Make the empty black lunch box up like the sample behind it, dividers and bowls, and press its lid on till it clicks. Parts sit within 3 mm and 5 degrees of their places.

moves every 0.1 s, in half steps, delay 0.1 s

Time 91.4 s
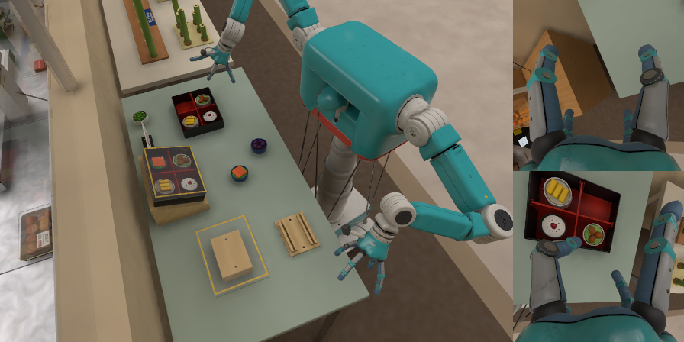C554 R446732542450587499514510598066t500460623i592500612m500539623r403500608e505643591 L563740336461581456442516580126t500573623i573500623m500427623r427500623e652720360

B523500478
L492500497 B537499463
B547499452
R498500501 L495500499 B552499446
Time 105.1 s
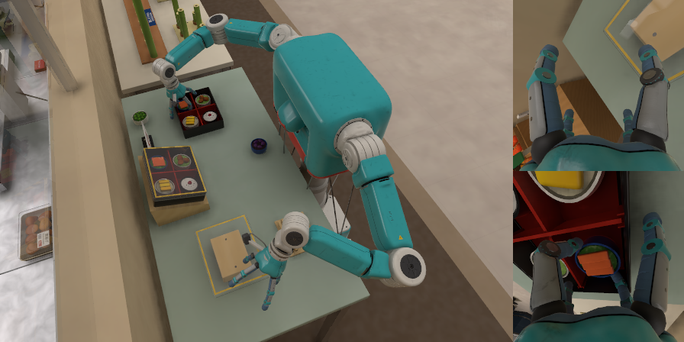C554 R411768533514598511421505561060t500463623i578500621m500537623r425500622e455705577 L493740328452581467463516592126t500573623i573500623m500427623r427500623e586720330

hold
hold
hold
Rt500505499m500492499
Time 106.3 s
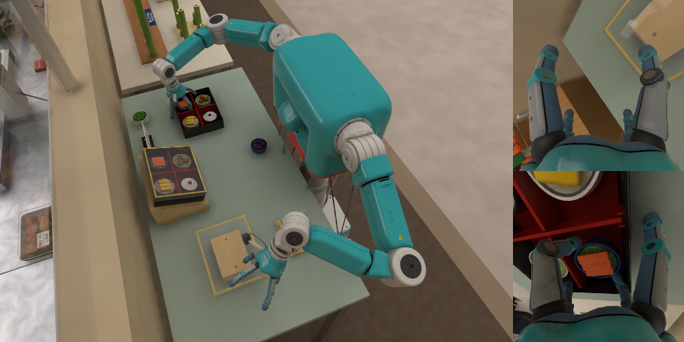C554 R411769534515598511421505561065t500460623i578500621m500539623r425500622e455706577 L493740328452581467463516592126t500573623i573500623m500427623r427500623e586720330

hold
hold
R501496498
hold
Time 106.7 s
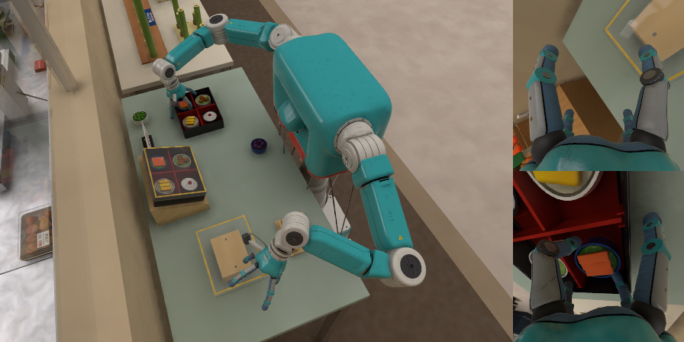C554 R411769533515598511421505561065t500460623i578500621m500539623r425500622e455706577 L493740328452581467463516592126t500573623i573500623m500427623r427500623e586720330

hold
hold
R502482501
R502462501
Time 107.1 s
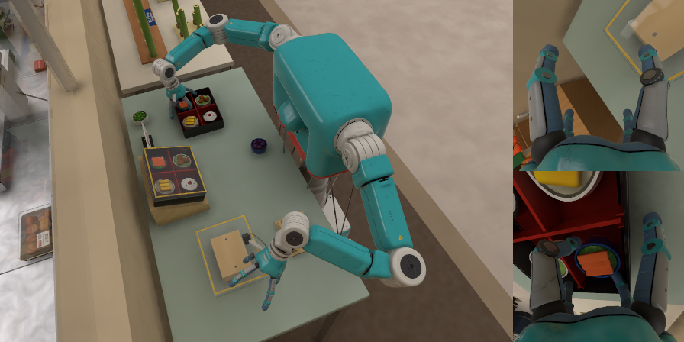C554 R411769533515598511421505561065t500460623i578500621m500539623r425500622e455706577 L493740328452581467463516592126t500573623i573500623m500427623r427500623e586720330

R503440497497500503500i503500498m500501500r496500498
R505426491495500511500i510500494r488500494
R509434484492498521500i511500493r487500492
R514448473490498528500i511500493r489500493
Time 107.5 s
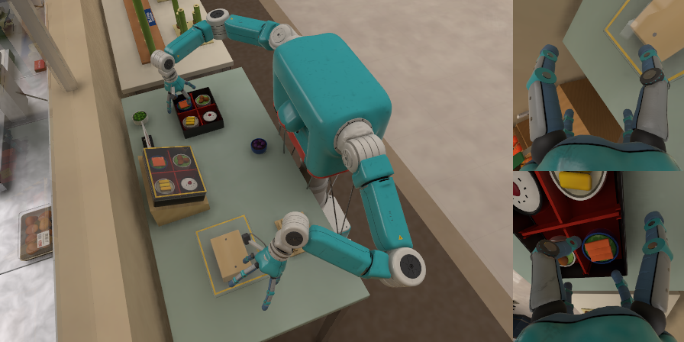C554 R411757532511599509421503561065t500460623i581500619m500539623r420500620e456700579 L493740328452581467463516592126t500573623i573500623m500427623r427500623e586720330

R517462463489498530500i510500493
R518472459489496532500i507500494r495500496
R520476454487496532500i504500496
R521476450487498532500i503500497
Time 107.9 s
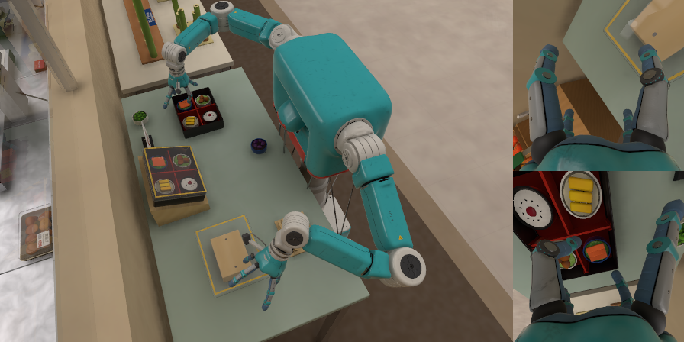C554 R414749524488599501420489559066t500460623i594500611m500539623r411500615e460696585 L493740328452581467463516592126t500573623i573500623m500427623r427500623e586720330

R522476444487496532500
R524478438485496531500i503500497
R529480427483496529500i503500497
R533480416485494525500r497500497
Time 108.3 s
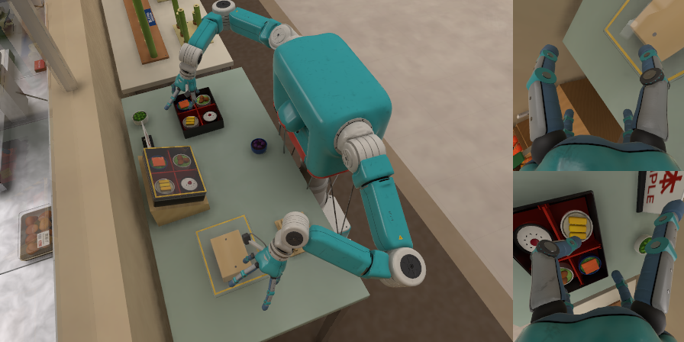C554 R418744512464593490423477559066t500460623i593500611m500540623r411500614e461696586 L493740328452581467463516592126t500573623i573500623m500427623r427500623e586720330

R535486408487494517500
R533492406488494507500r496500497
R532496405487492496500
R531498407489492488500
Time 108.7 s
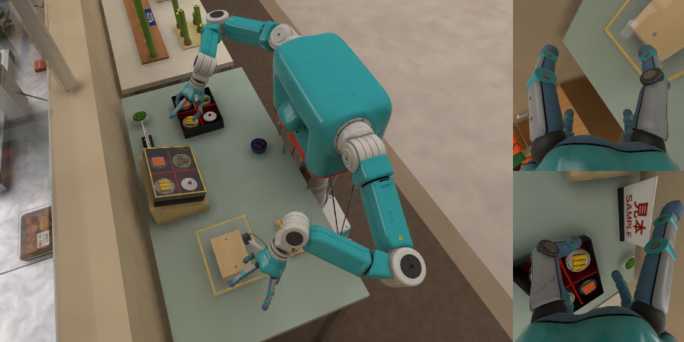C554 R425741492454586478423473559066t500460623i593500612m500540623r411500614e454702575 L493740328452581467463516592126t500573623i573500623m500427623r427500623e586720330

R531500415490492483500r497500497
R526500424493492481500r497500497
R520500445494492484500r497500497
R514498465497494489500
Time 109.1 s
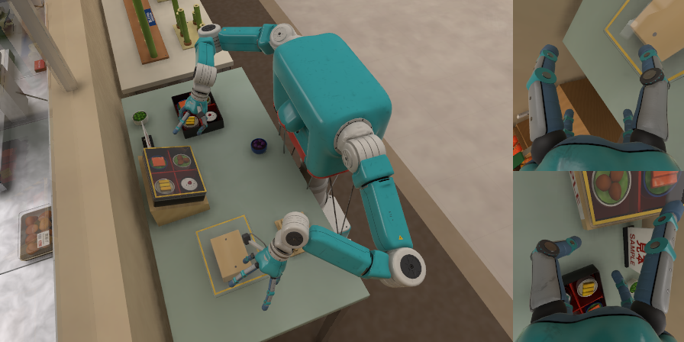C554 R431741473465589470418487555066t500460623i593500612m500540623r408500612e447707560 L493740328452581467463516592126t500573623i573500623m500427623r427500623e586720330

R507496483498498493500r497500497
hold
hold
hold
